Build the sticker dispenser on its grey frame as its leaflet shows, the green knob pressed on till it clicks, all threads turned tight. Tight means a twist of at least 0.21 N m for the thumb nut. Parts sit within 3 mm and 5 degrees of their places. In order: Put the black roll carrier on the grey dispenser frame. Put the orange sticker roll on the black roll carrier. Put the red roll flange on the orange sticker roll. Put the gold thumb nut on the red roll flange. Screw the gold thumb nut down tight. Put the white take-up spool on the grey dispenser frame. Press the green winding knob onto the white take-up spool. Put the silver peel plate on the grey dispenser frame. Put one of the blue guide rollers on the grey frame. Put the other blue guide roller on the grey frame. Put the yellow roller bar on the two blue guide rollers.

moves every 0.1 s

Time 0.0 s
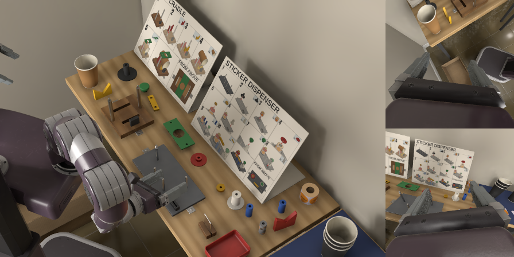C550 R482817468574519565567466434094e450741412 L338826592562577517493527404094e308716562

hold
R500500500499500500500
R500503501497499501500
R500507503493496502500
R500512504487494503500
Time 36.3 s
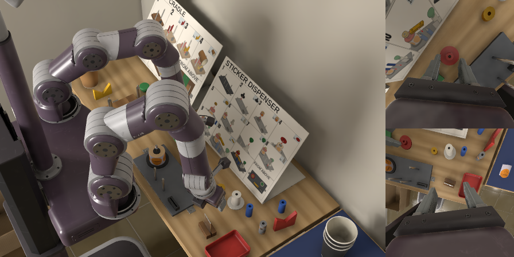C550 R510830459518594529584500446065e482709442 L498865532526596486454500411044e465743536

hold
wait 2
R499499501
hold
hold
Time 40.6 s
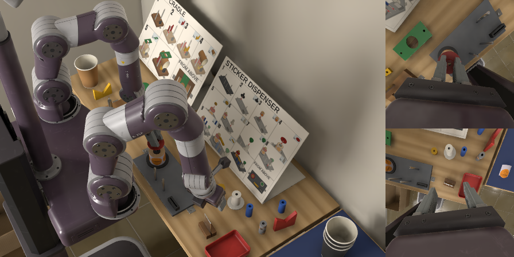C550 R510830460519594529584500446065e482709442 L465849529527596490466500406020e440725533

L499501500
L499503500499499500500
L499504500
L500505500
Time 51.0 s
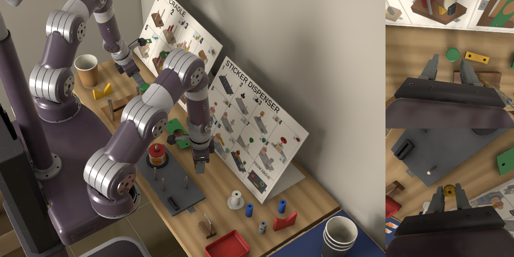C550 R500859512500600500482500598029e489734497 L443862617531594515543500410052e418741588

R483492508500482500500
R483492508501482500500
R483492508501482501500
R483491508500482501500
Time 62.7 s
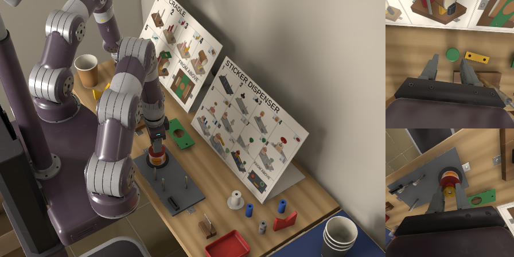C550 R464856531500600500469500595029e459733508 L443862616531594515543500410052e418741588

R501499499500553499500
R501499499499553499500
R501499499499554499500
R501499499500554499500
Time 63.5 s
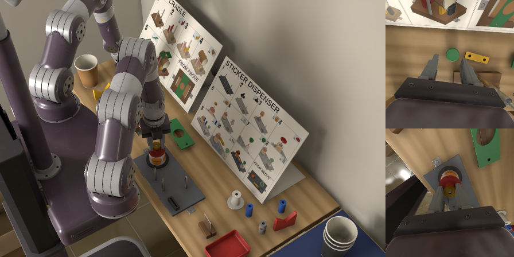C550 R465856531500600499598501518029e459733507 L443862616531594515543500410052e418741588

R500499499500519499500
R500499498500504500500
hold
R500499498500488500500
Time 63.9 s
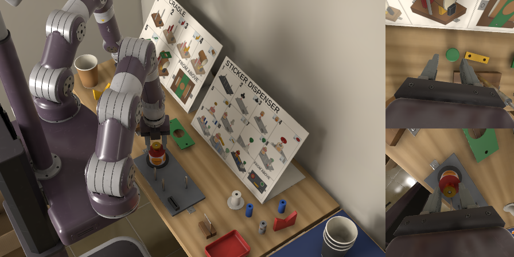C550 R465856531499600499599501510043e459733507 L443862616531594515543500410052e418741588

R500499499500466500500
R500499499501451501500
R500500499501447501500
R500500498500446501500
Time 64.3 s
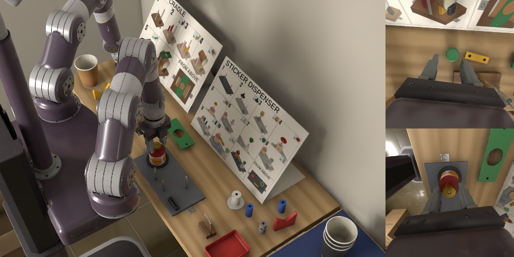C550 R465856531500600500568500573043e459733507 L443862616531594515543500410052e418741588

R499499498500446500500
R499499499500446501500
R500499499500446501500
R500499499500447501500
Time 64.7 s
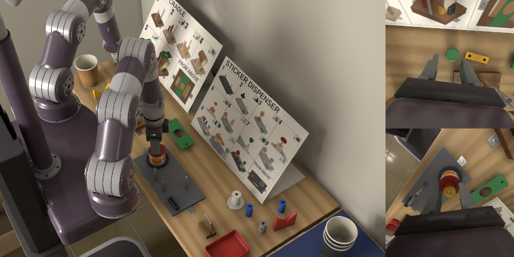C550 R465856531500600499493501600043e459733507 L443862616531594515543500410052e418741588

R500499499500447501500
R500499499500447501500
R500499499501447501500
R500499499501446501500
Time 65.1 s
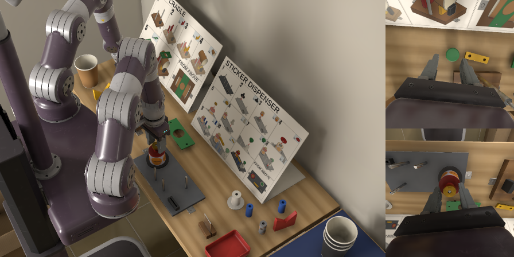C550 R465856531500600500423500564043e459733507 L443862616531594515543500410052e418741588

R500499498500446500500
R500499499500447500500
R499500499500447501500
R499500499500447501500
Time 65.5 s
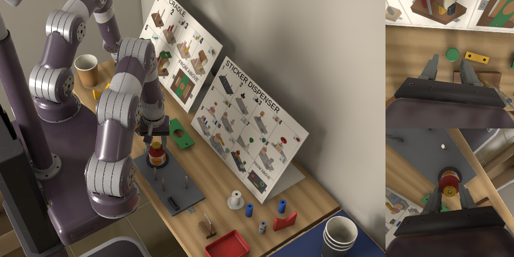C550 R465856531500600500401500488043e459733507 L443862616531594515543500410052e418741588

R500499499500447501500
R500499499500446501500
R500499498501446501500
R500499498501447501500
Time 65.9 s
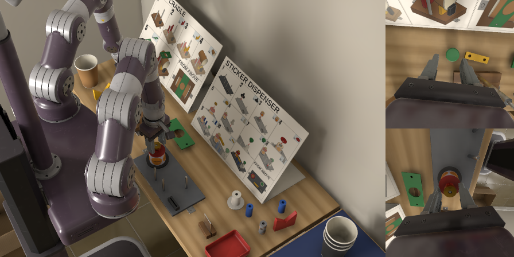C550 R465856531499600500440500420043e459733507 L443862616531594515543500410052e418741588

R500499499500447500500
R499499499500446500500
R499500498500446501500
R500500498501447501500
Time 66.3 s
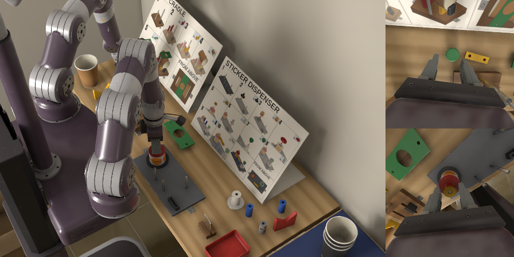C550 R465856531500600499518499402043e459734507 L443862616531594515543500410052e418741588

R500499499501447501500
R500499499500446501500
R500499499500446500500
R500499499501459500500
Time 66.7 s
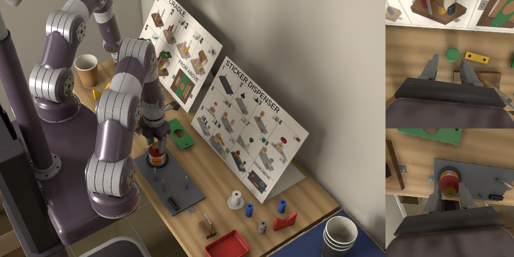C550 R465856531500600499582500443043e459734507 L443862616531594515543500410052e418741588

R499499499501481501500
R499499498500495500500
hold
R500499499
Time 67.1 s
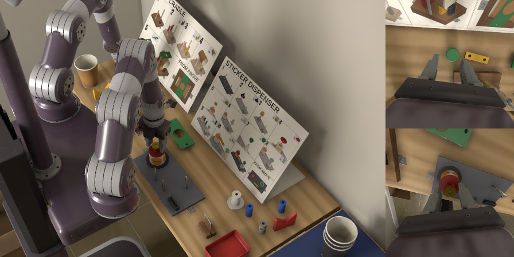C550 R465856531500600499588500452043e459734507 L443862616531594515543500410052e418741588

hold
hold
R500500499500500500460
R500500499500500500460
R500500499500500500471
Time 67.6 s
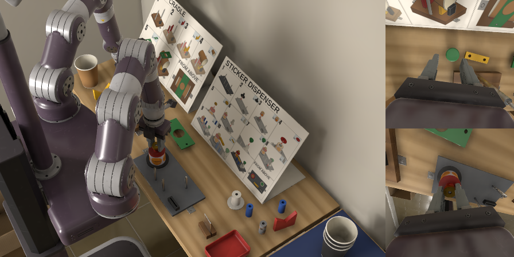C550 R465856531500600499587500451029e459734507 L443862616531594515543500410052e418741588

hold
R500500499501504500500
R500500499501523500500
R500500499500543500500
R500500499500552499500
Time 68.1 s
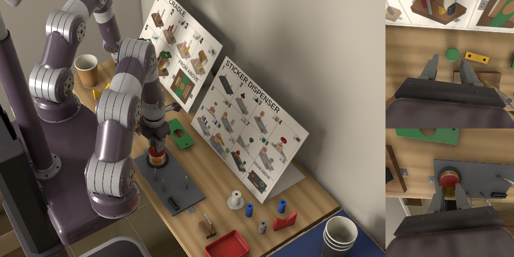C550 R465856531499600500567500425029e459734507 L443862616531594515543500410052e418741588

R499500499500553499500
R499500499500553499500
R500500499499554499500
R500500499499553499500
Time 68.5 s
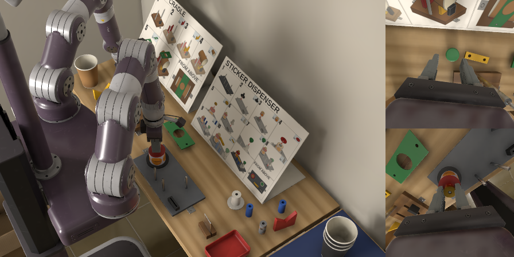C550 R465856531500600500491500400027e459734506 L443862616531594515543500410052e418741588

R500500499500553499500
R500499499500553499500
R500499499500554499500
R500499499500554499500
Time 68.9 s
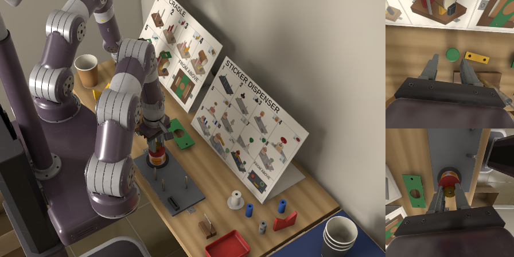C550 R465856531500600500422500437027e459734506 L443862616531594515543500410052e418741588

R500499499500554499500
R500499499500553499500
R500499499500554499500
R500499499499553498500
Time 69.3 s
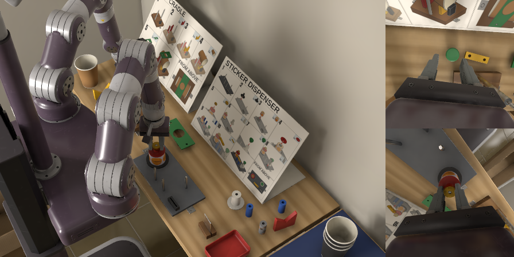C550 R465856531500600500401500513027e459734506 L443862616531594515543500410052e418741588

R500499499499554498500
R500499499500554499500
R500499499500553499500
R500499499500553498500
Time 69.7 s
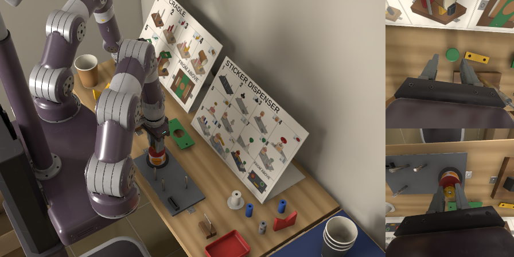C550 R465856531499600499441500581027e459734506 L443862616531594515543500410052e418741588

R501499499500554498500
R500499499499554499500
R500499499499554499500
R500499499499554499500
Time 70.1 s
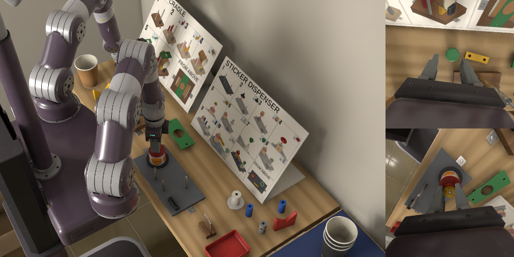C550 R465856531499600500519501598027e459734506 L443862616531594515543500410052e418741588

R500499499499553499500
R500499499499554498500
R500499499499554498500
R500499499500554499500
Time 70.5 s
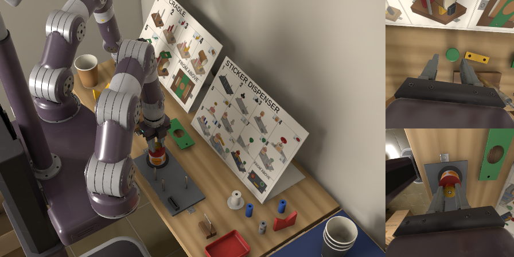C550 R465856531500600499584501554027e459734506 L443862616531594515543500410052e418741588

R500499499500550499516
R500499499500531499500
R500499498500510499500
hold
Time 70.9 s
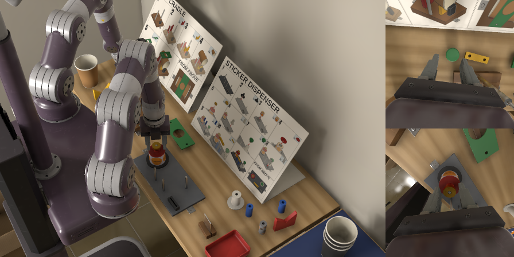C550 R465856532499600499600501509043e459734506 L443862616531594515543500410052e418741588

R500500498500496500500
R500500499500477501500
R500499499500457501500
R499499498501449501500
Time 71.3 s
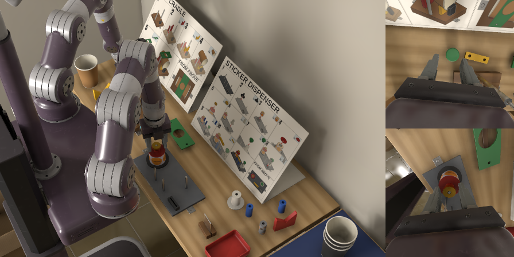C550 R465856531500600499591501541043e459734506 L443862616531594515543500410052e418741588

R499499498501447501500
R500499499500446501500
R500499499500447501500
R500499499500447501500
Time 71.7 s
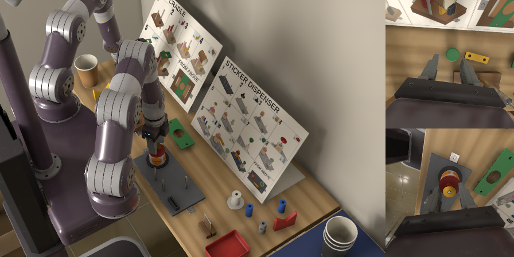C550 R465856531500600499533501594043e459734506 L443862616531594515543500410052e418741588

R500499499501447501500
R500499499501446501500
R500499499500446501500
R500499499500447501500e500499504 Le500501499
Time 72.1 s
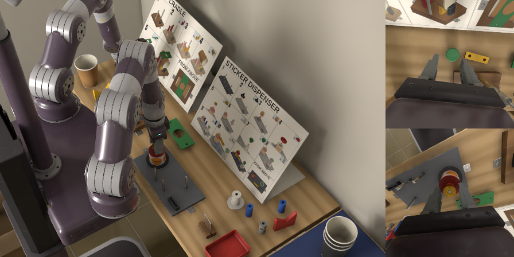C550 R465856531500600499463501593043e459734506 L443862616531594515543500410052e418741588

R499499499500447501500
R499500498500446500500
R500500499501446500500
R500499499500447501500
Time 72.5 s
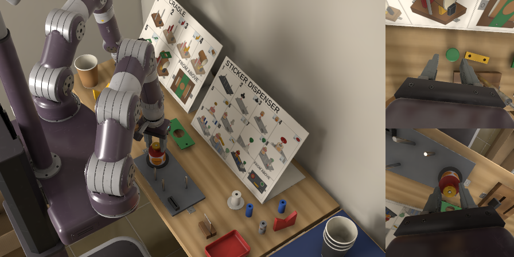C550 R465856532501600500404501528043e459734507 L443862616531594515543500410052e418742588

R500499498500447501500
R500499499500446501500
R500499499500446501500
R500499499500446501500
